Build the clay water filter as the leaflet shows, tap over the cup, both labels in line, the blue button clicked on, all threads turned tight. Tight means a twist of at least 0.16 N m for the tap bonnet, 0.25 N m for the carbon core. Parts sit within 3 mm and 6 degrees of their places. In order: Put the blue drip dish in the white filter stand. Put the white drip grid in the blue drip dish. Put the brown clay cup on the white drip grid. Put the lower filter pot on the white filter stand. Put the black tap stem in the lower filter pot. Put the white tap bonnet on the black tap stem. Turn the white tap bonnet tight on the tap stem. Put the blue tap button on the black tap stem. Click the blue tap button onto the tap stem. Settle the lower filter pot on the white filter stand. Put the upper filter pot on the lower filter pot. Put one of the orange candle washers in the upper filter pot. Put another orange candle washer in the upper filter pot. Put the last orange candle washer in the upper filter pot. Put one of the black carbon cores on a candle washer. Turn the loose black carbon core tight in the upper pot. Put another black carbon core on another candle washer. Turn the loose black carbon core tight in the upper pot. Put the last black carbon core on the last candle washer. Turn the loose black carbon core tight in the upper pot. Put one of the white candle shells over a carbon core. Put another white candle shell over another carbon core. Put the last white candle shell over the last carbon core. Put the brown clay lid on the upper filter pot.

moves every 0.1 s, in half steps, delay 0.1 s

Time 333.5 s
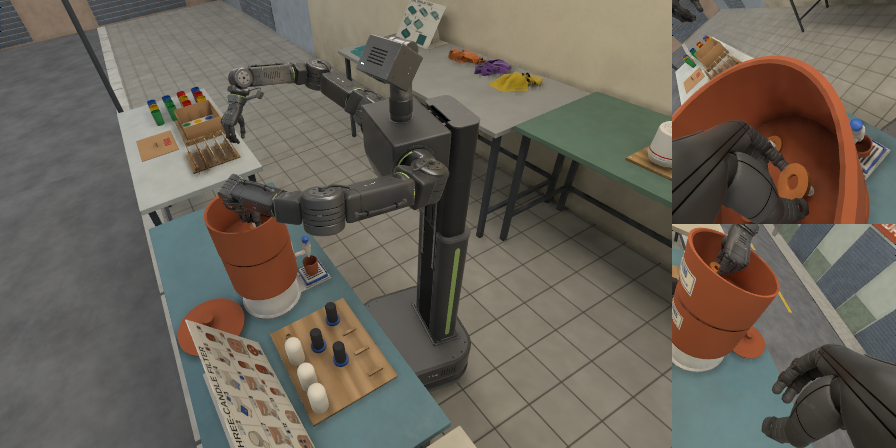C541 R394668566500600500451500413022t513522605i520557605m505556605r492534556l482533550e468640621 L420695475516597483529479407019t513483605i512441605m505463556r492465549l482466544e478637418

hold
L504498498
L505498496
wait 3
L501508498
L498518499
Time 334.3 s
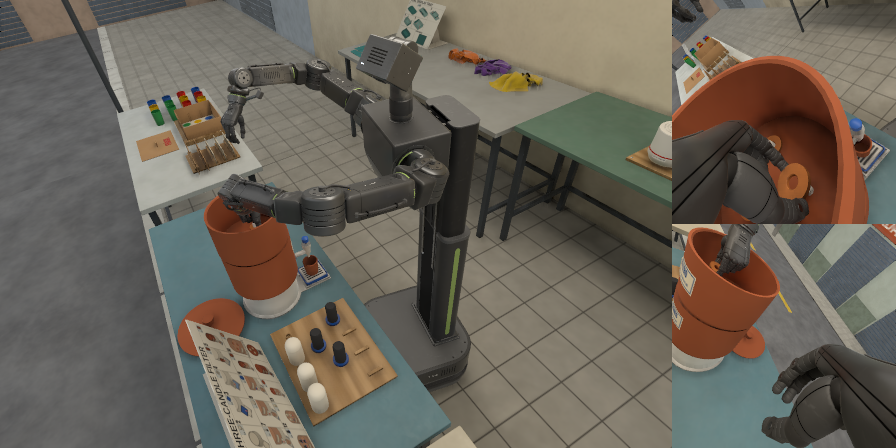C541 R394668566500600500451500413022t513522605i520557605m505556605r492534556l482533550e468640621 L420695475516597483529479407019t513483605i512441605m505463556r492465549l482466544e478637418

L497526498499500497500
L497526498
L498524499
L501520498
L503518499
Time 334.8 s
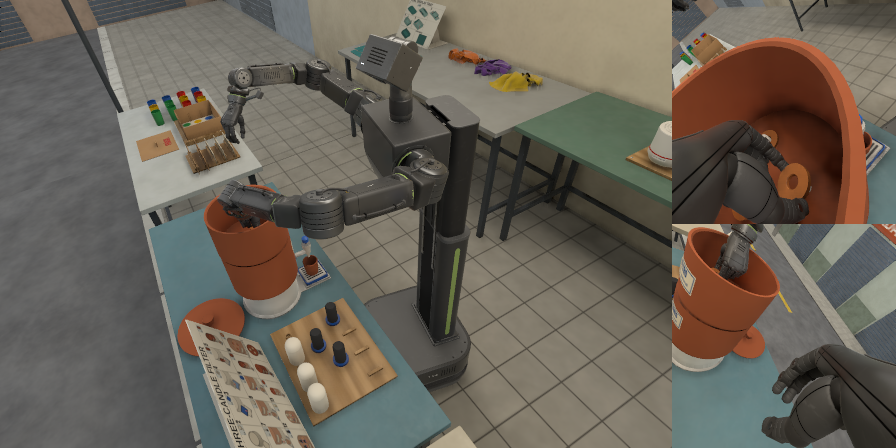C541 R394668566500600500451500413022t513522605i520557605m505556605r492534556l482533550e468640621 L419700475517597483529479407019t513483605i512441605m505463556r492465549l482466544e477639419

L504514498
hold
L503504499
hold
L503500499
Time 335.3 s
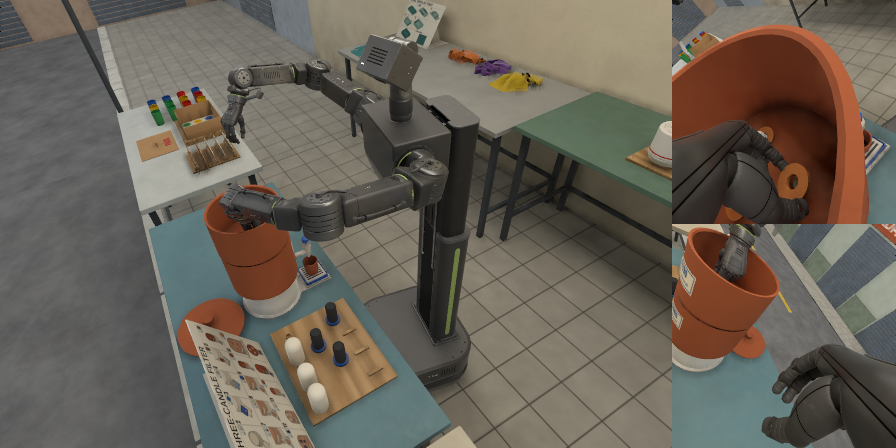C541 R394668566500600500451500413022t513522605i520557605m505556605r492534556l482533550e468640621 L419703475517597483529479407019t513483605i512441605m505463556r492465549l482466544e477641419

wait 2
L504502498501500503500
L504508498t499492499l500499500
L504512498
L503516499
L503516499
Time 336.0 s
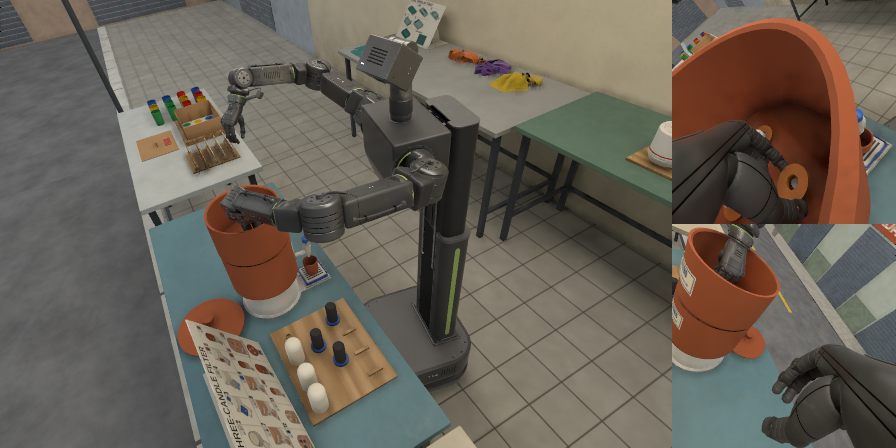C541 R394668566500600500451500413022t513522605i520557605m505556605r492534556l482533550e468640621 L419704474516597483529479407019t512483605i512441605m505463556r492465549l482465544e477642418

L503516499
Lt501491499
hold
hold
hold
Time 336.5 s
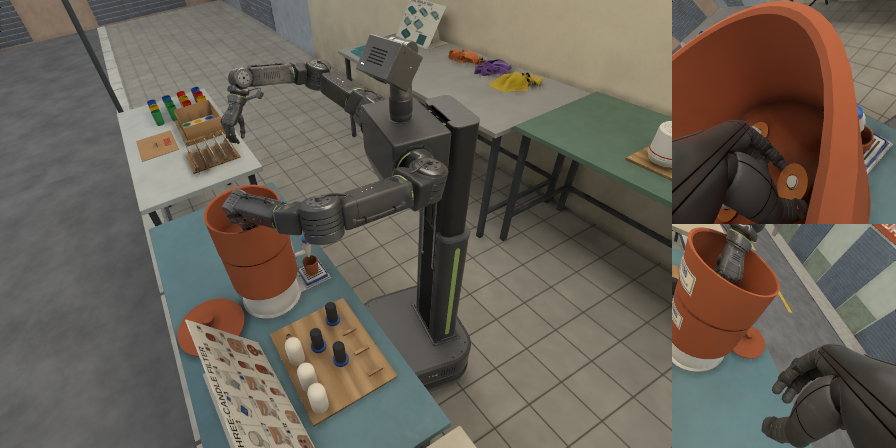C541 R394668566500600500451500413022t513522605i520557605m505556605r492534556l482533550e468640621 L419707475516597483529479407019t512483605i512441605m505463556r492465549l482465544e476643419

L503500499502498501500t501496499i501504499
Lt500501500i500501500
Li500499500
L504498498500500500500t500501500i500498500
Lt500502500i500498500
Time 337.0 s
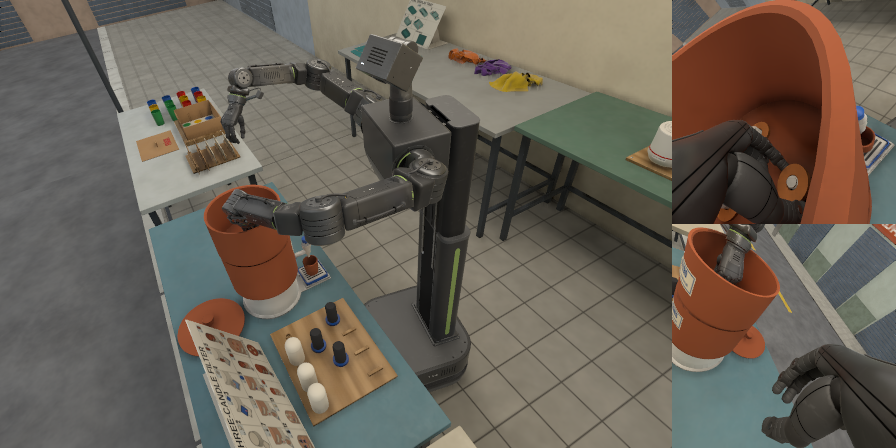C541 R394668566500600500451500413022t513522605i520557605m505556605r492534556l482533550e468640621 L419707475516597484530480407021t512485605i512439606m505463556r492465549l482465544e476644418

L504492498t500503500i500497500
L503460499t500505500i500494500m500500503r500500502l500501502e502476504
L503420499t501503500m500500505r500500503l500501503e504460505
L506386501m500500505l500500503e508444505
L512372503m500500504l500500501e514440504
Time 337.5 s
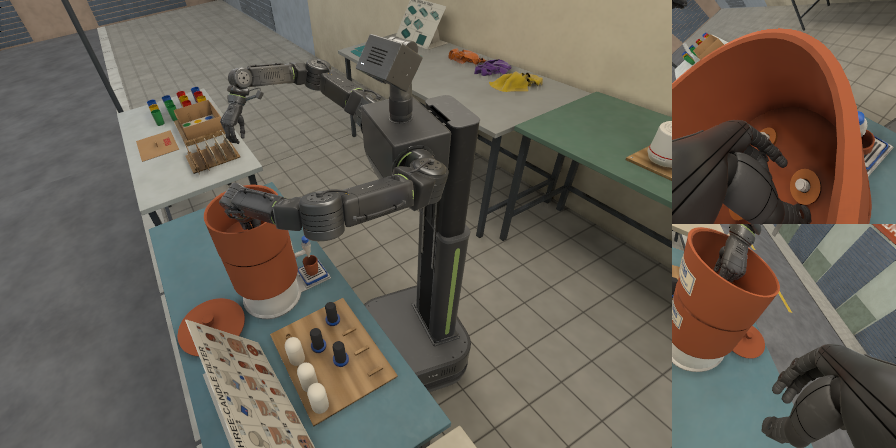C541 R394668566500600500451500413022t513522605i520557605m505556605r492534556l482533550e468640621 L419699475516597484530480407028t512489605i512433605m505463559r492465551l481466547e477640418

L527370510r500500502l500500501e518438502
L542376519l500500501e523436500
L564392533r500502503l501501503
L583410545l501501502
L601432554
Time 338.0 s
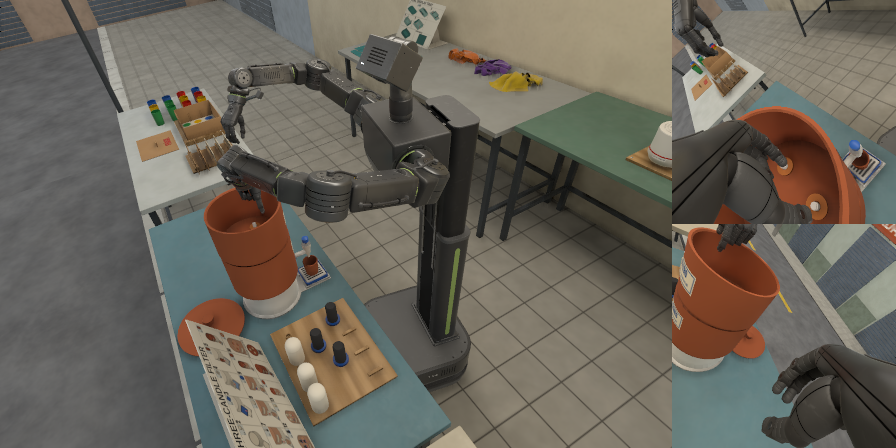C541 R394668566500600500451500413022t513522605i520557605m505556605r492534556l482533550e468640621 L426674479515597484530480407029t512489605i512432605m505463562r492466554l482467549e482627418

L609450559e533452492
L616468563e531454496
L618484564e528458501
L612512563e520470503
L603542557e509482508
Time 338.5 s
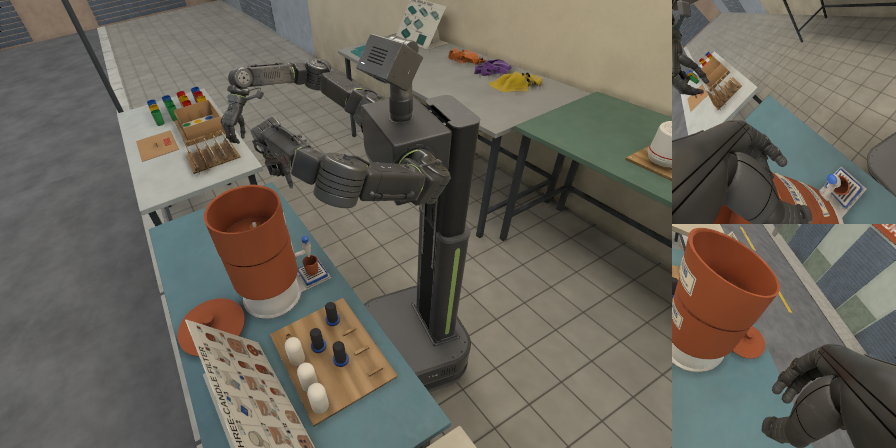C541 R394668566500600500451500413022t513522605i520557605m505556605r492534556l482533550e468640621 L449665492515597483530480407029t512489605i512432605m505463562r492467555l482467550e489616416

L581578544e494498510
L557606529e479514515
L533624516e468528513
L516630508e462538516
L506622501e462540516
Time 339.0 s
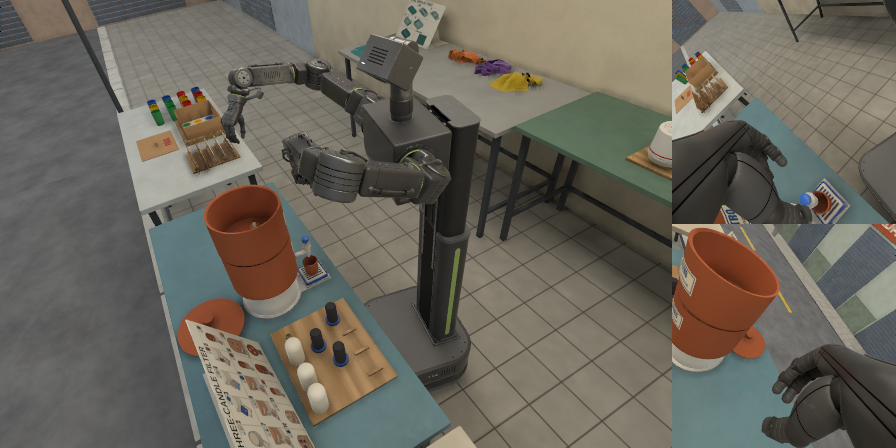C541 R394668566500600500451500413022t513522605i520557605m505556605r492534556l482533550e467640621 L462684500516597483530479407029t512489605i512432605m505463562r492467555l482467550e488615418

L506606499e466536517
L504570498
hold
hold
hold
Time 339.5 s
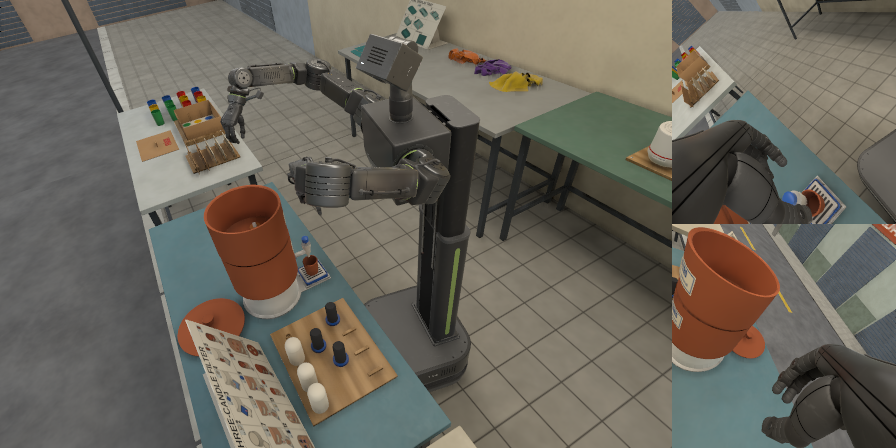C541 R394668566500600500451500413022t513522605i520557605m505556605r492534556l482533550e468640621 L462701500516597484529480407029t512489605i512432605m505463562r492467555l482467550e482621421

hold
Li500499500m500500501
Lt500505500i502494501m499499510
Lt500512500i504486500m499490528
Lt500518499i506484500m499465540
Lt500517498i506485498m501453532
Lm501458515
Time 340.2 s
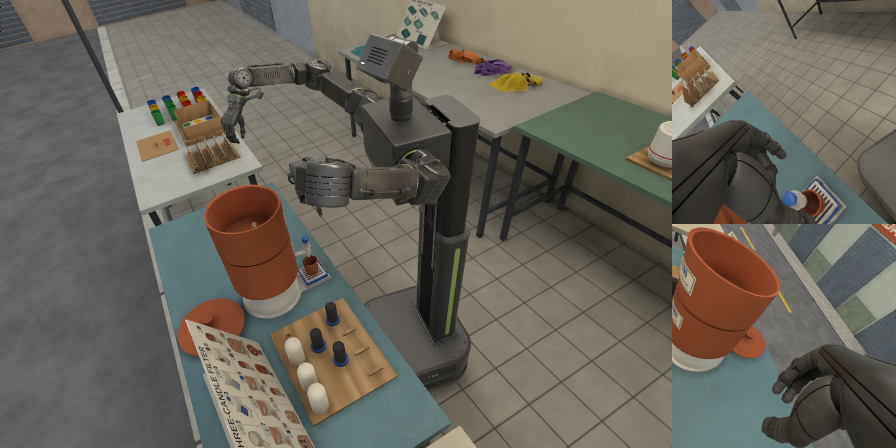C541 R394668566500600500451500413022t513522605i520557605m505556605r492534556l482533550e468640621 L462701500516597484530480407050t512500605i516419606m504455590r492467555l482467550e482621421

Lm501475503
Lm500489500
Lm500496500
hold
hold
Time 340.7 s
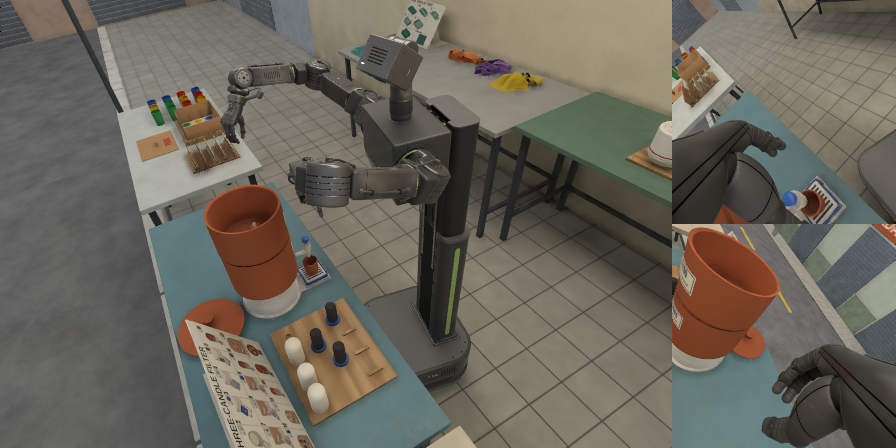C541 R394668566500600500451500413022t513522605i520557605m505556605r492534556l482533550e468640621 L462701500516597484530480407081t512510603i520413605m505411605r492467555l482467550e482621421

L503504495t500498501i500501500
L505526473502490504500t500489502i500506501m500506500
L506552445503480507500t500484501i500511500m500512500
L508572423504470509500e525518452
L511582410505468510500t500491500m500511500e532556426
L514584410505466510500t500497500i500505499m500505500e543600402
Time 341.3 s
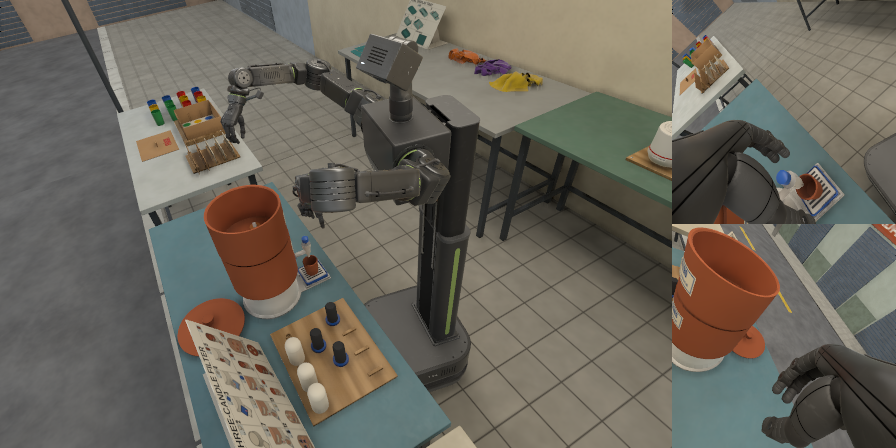C541 R394668566500600500451500413022t513522605i520557605m505556605r492534556l482533550e467640621 L462710491514598487541482410059t512495605i520425606m505422605r492467555l482467550e485622417

L512586409505466510500t500497500m500505500e558624392
L511588408505464510500t500497500i500501500m500500499e570622402
L509590407504464512500t500492499i500501500m500503499r500500499e588624411
Re497502498 L511590408504464512500t501500500m500502500r500499500e595612427
L511590408504464512500t501495500i500504500m500504500
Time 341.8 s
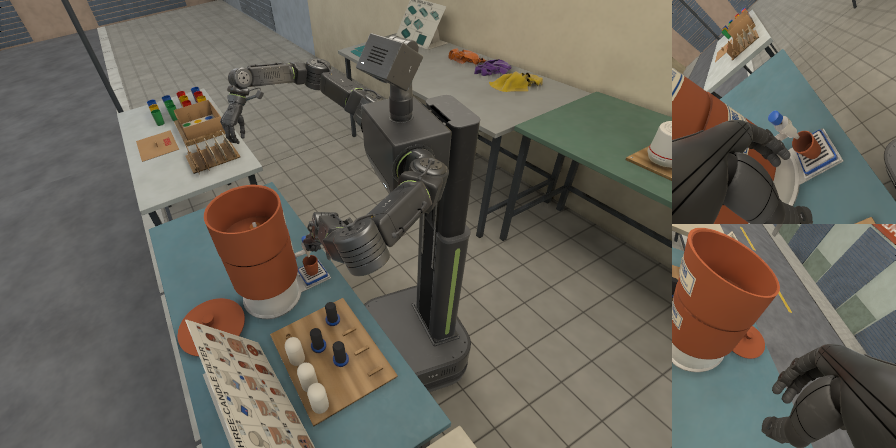C541 R394668566500600500451500413022t513522605i520557605m505556605r492534556l482533550e468640621 L464728472509599495563490423048t512489604i520428605m505427605r492467555l482467550e497645396

L509588407504466512500t500504500i500501500m500502500r500500501
L509586409504466512500m500501500
L508580415503468511500
L508572427504472509500
L507562448501480506500
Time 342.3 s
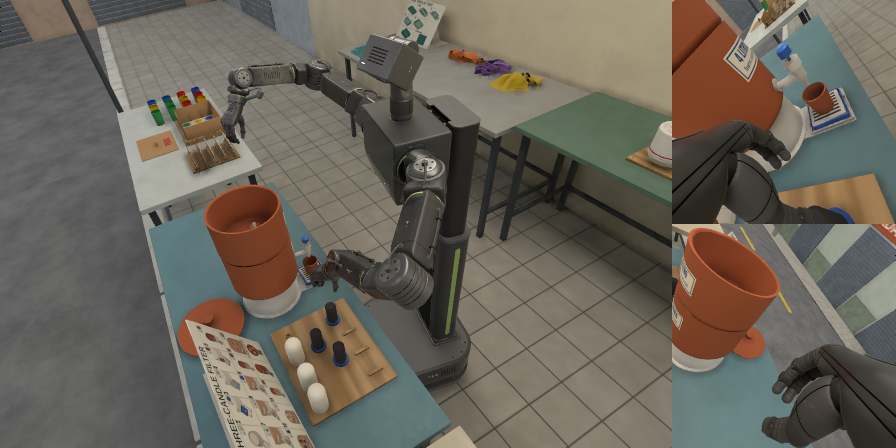C541 R394668566500600500451500413022t513522605i520557605m505556605r492534556l482533550e467640621 L465746454502600500581498441049t513492604i520430605m505430605r492466556l482467550e517663387

L505550470
L503530488501494503500
L502514497
hold
hold
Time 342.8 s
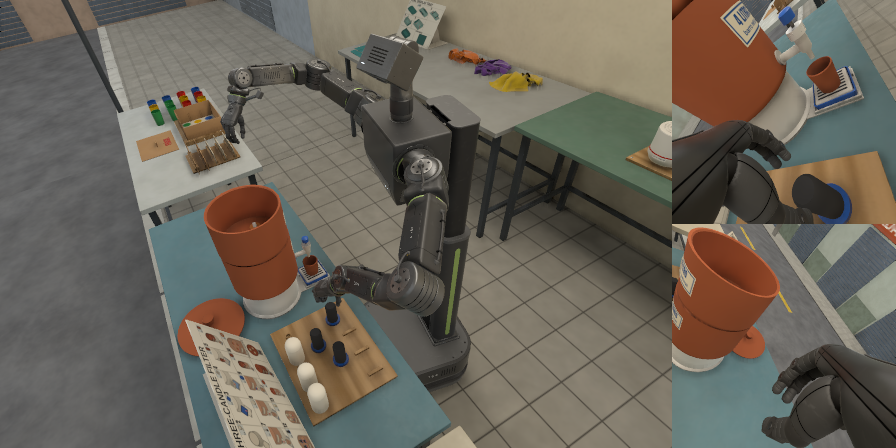C541 R394668566500600500451500413022t513522605i520557605m505556605r492534556l482533550e467640621 L466755448500600501585500447050t513492604i520430605m505430605r492466556l482467550e523669386

hold
hold
hold
L499500502
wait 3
L503506499498486499500
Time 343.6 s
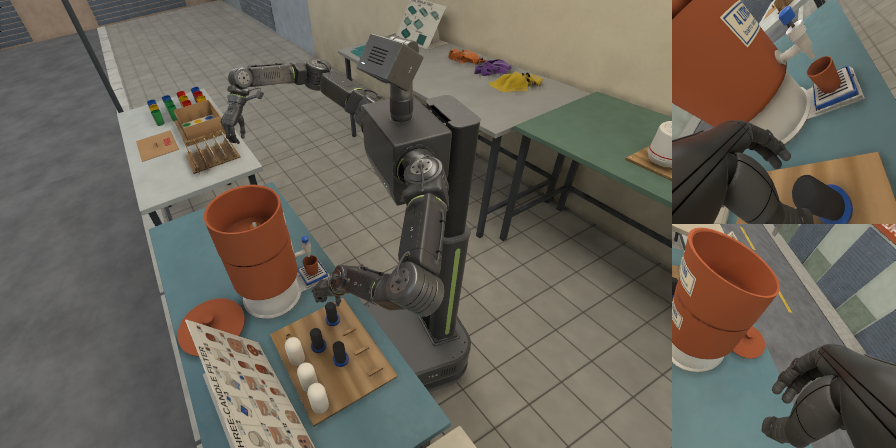C541 R394668566500600500451500413022t513522605i520557605m505556605r492534556l482533550e467640621 L465755449500600501585501447050t513492604i520430605m505430605r492466556l482467550e523669386

L503516499498474499500
L503528499498470499500
L502534501499478502500
L502536501499488502500
L503534499
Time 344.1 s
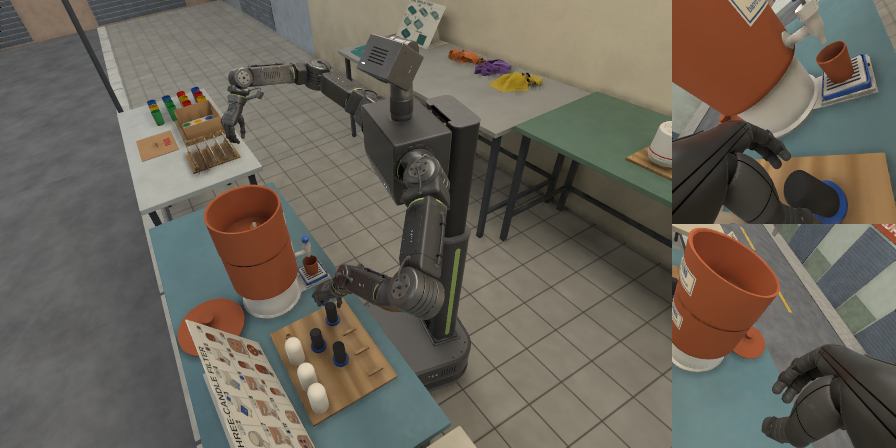C541 R394668566500600500451500413022t513522605i520557605m505556605r492534556l482533550e467640621 L465759449500600500592500460050t513492604i520430605m505430605r492466556l482467550e524674387

L503528499500498500500
L503520499
hold
hold
hold
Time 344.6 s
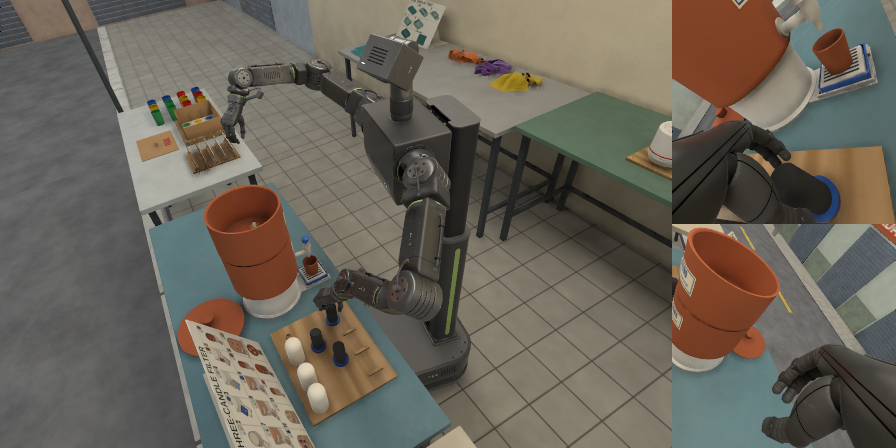C541 R394668566500600500451500413022t513522605i520557605m505556605r492534556l482533550e467640621 L466764448500600500592500462050t513492604i520430605m505430605r492466556l482467550e523678389

hold
Lt500494500i500505500m500505500
Lt500488500i500511500m500511500
Lt500488500i500512500m500512500
Lt500497500i500501500m500501500r500500499
Lt501492499i500502499m500502499r500500498l500500499
Lt501485497i500505499m500505498r500500497l500500498
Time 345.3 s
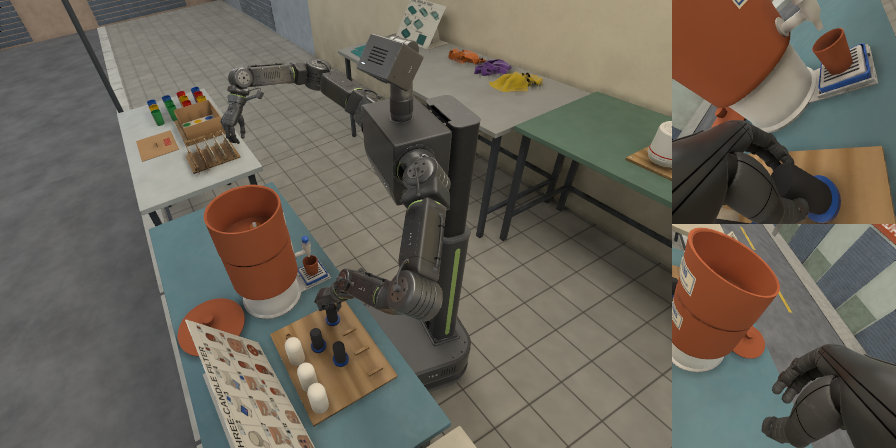C541 R394668566500600500451500413022t513522605i520557605m505556605r492534556l482533550e467640621 L466764448500600500592500462032t513484605i520439606m505438605r492466556l482467550e523678389

L502478501t501483496i499508499m500508498e496484495
L502440501t501484496i499509499m500510498r500500497l501500498e504462486
L503400499t501484496i499510498m500511497l501499498e513440480
L503374499r500500498
L503364499t501483496r500500498l500500498
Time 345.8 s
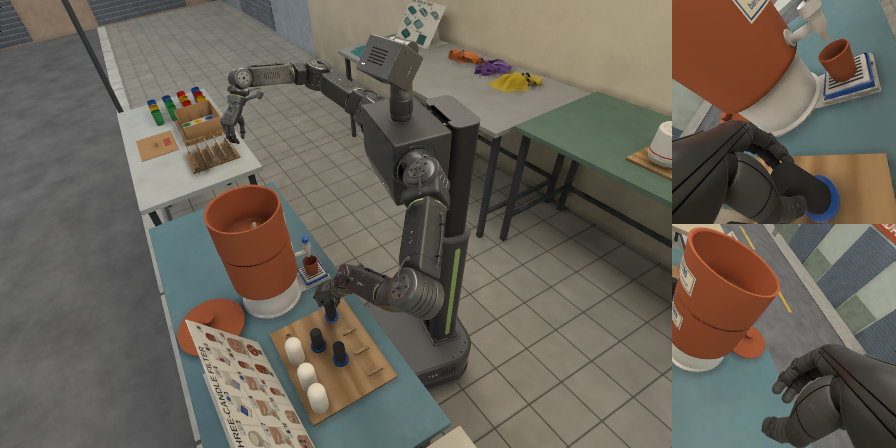C541 R394668566500600500451500413022t513522605i520557605m505556605r492534556l482533550e467640621 L465757448500600500593500462029t513481604i520439605m505438605r492466552l483467547e524673387

L502362501
L500362500r500500498l500500498
L498362496500500500500
L490364489500496500500
L478366479500494500500t501482495i499508498m500509497r499499499l500499499e520448494
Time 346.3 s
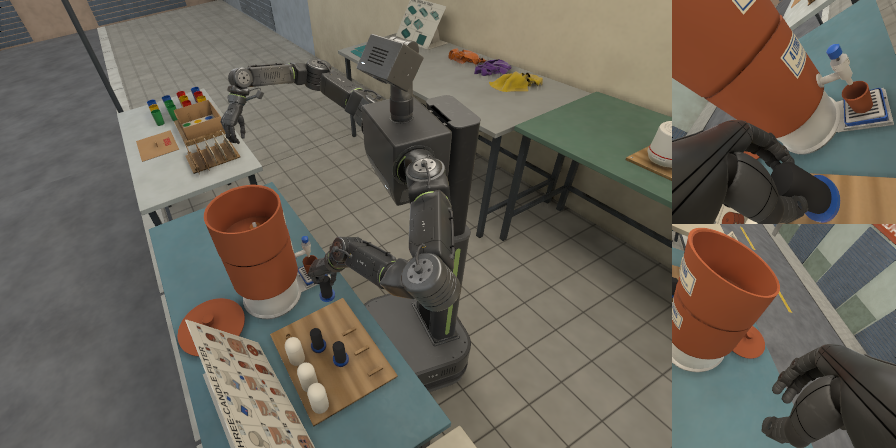C541 R394668566500600500451500413022t513522605i520557605m505556605r492534556l482533550e467640621 L465728448500600500593500462029t513481604i520440605m505439605r492466549l482466544e531660383

L461376468500490500500e510452499
L443386455500486500500e497454501
Re501494498 L430404442500480500500
L417418432500476500500r500499499l500499499
L409430427500474500500
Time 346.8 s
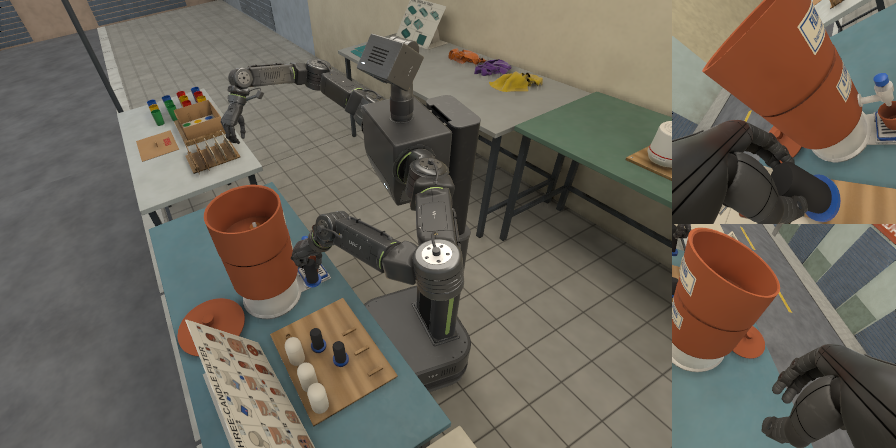C541 R394668566500600500451500413022t513522605i520557605m505556605r492534556l482533550e467640621 L456703441500600500595500470029t513481604i520440605m505439605r491466548l482465544e533650383

L407438423500474500500
L405442422499474502500
L402442422499472502500
L400440430499470502500
L396436440499468502500e425466526
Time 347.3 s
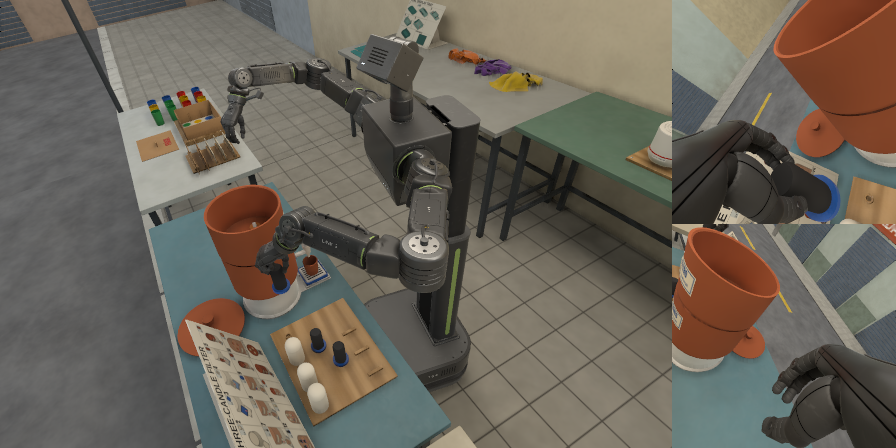C541 R394668566500600500451500413022t513522605i520557605m505556605r492534556l482533550e468639621 L436690425501600500599499488029t513481604i520440605m505439605r492465547l482465543e525645384

L396430459499464502500
L396422482498460503500
L404416513498458503500
L415416546498458503500
L431418577499460502500e408432579
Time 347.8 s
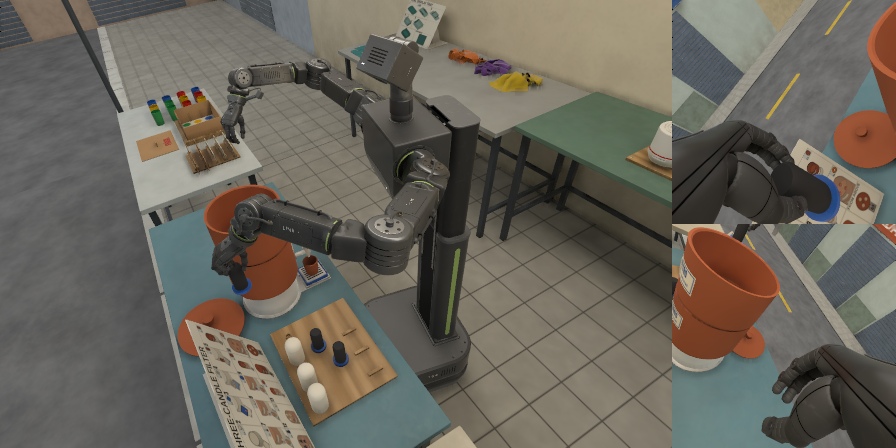C541 R394668566500600500451500413022t513522605i520557605m505556605r492534556l482533550e468639621 L415675417501600501599499514029t513481604i520440605m505439605r492465547l482465543e508637392

L447426599499462502500e420414591
L462432613497466501500e435398604
L474438621497468501500e448396614
L480442622499472502500e458400624
L485444623499472502500e462414629
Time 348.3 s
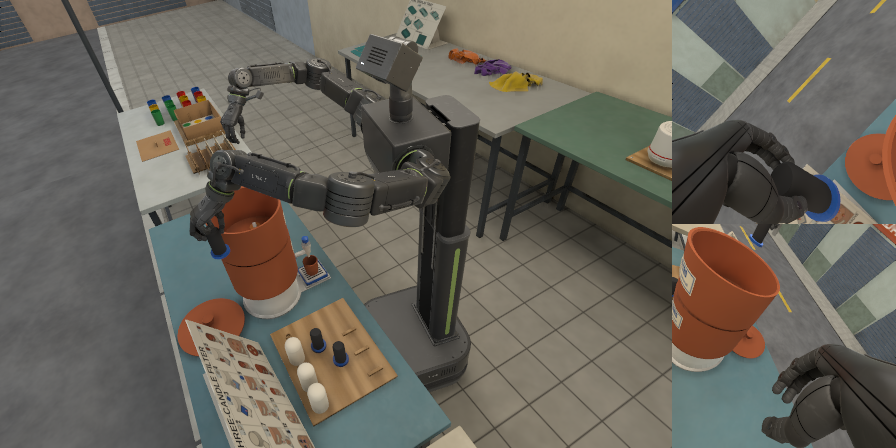C541 R394668566500600500451500413022t513522605i520557605m505556605r492534556l482533550e468639621 L403659437501600500592499539029t513481604i520440605m505439605r492465547l482465543e492620410

L487446624499472502500e466430637
L485450625499472502500e464454638
L488476622499474502500e461480627
L488516613499478502500t502482495r500499499e457506607
L493554587502482501500e461522577
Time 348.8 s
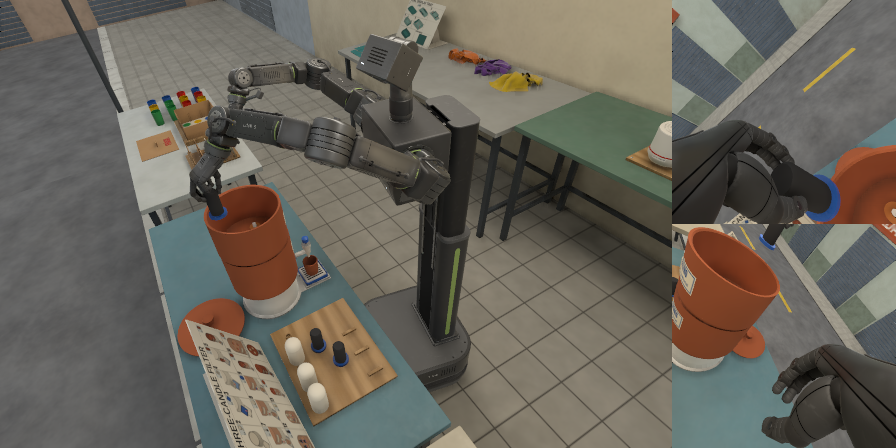C541 R394668566500600500451500413022t513522605i520557605m505556605r492534556l482533550e468639621 L399649464500600499582500557029t513481604i520440605m505439605r492465547l482465543e485606438

L495578553e468530544
L500578523502494501500e475528517
L502566504e482524503
L506544499e487516501
L506524499
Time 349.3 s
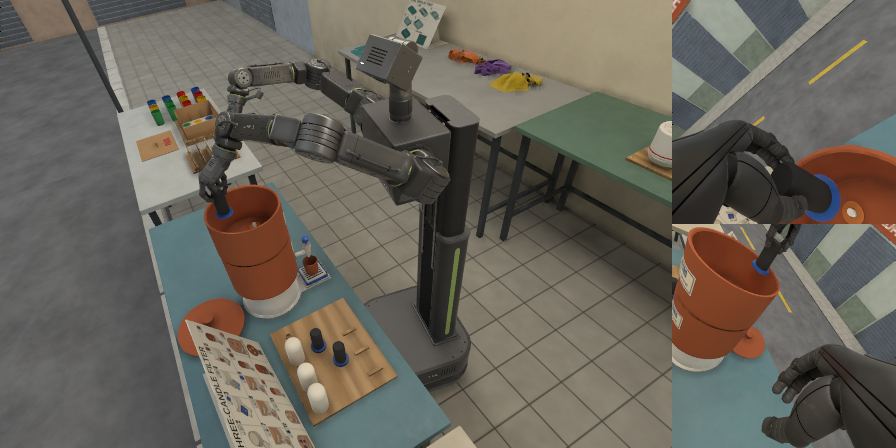C541 R394668566500600500451500413022t513522605i520557605m505556605r492534556l482533550e468639621 L397663476500600500577500564029t513481604i520440605m505439605r492464547l482464543e479610447

hold
L503500499
hold
hold
hold
hold
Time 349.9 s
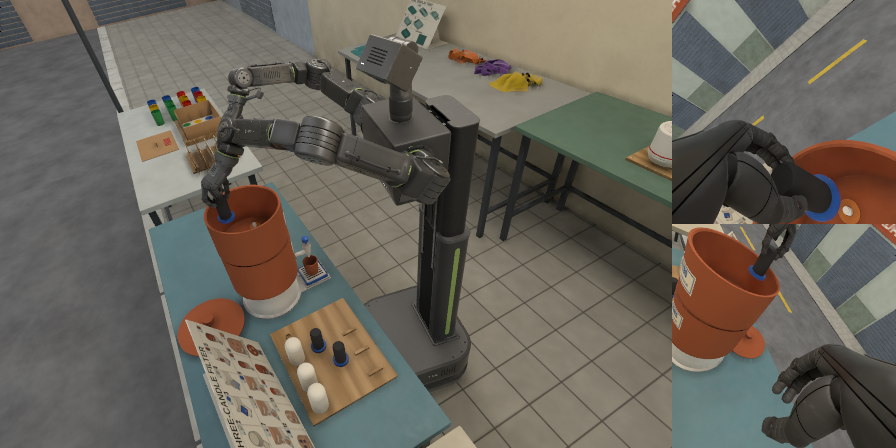C541 R394668566500600500451500413022t513522605i520557605m505556605r492534556l482533550e468639621 L397666476500600500577500564029t513481604i520440605m505439605r492464547l482464543e478611447

L505498496
hold
L505498496
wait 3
L504532498
L505566496501500498500
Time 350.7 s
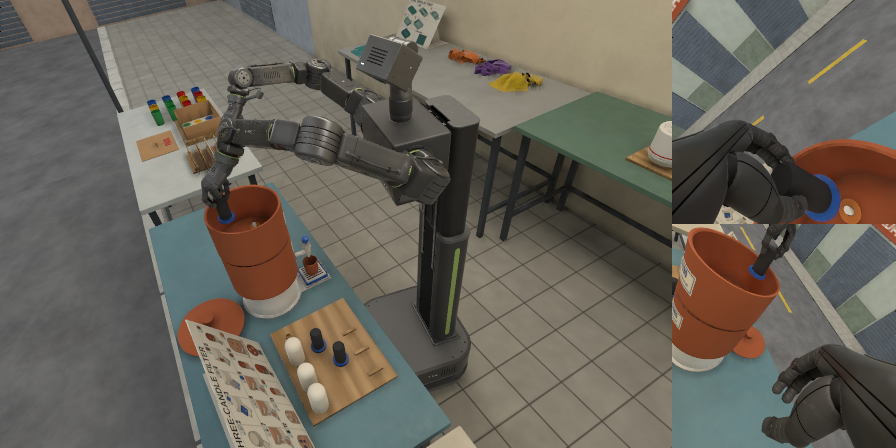C541 R394668566500600500451500413022t513522605i520557605m505556605r492534556l482533550e468639621 L397666476500600500577501564029t513481604i520440605m505439605r492464547l482464543e478611447

L505590496
L502588497e478534501
L504578498
L506564499
L506546499e483534494
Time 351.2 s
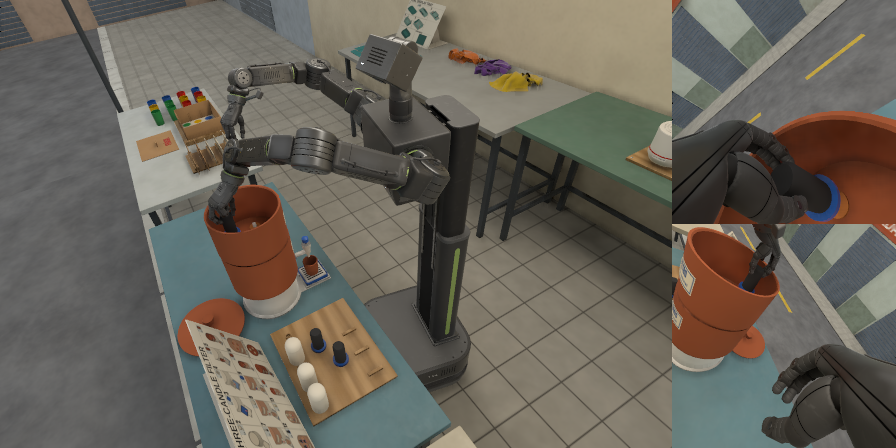C541 R394668566500600500451500413022t513522605i520557605m505556605r492534556l482533550e468639621 L397683475501600500577499564029t513481604i520440605m505439605r492464547l482464543e475616446

L504530498e485532490
L504520498
L504516498
L503516499
L503514499
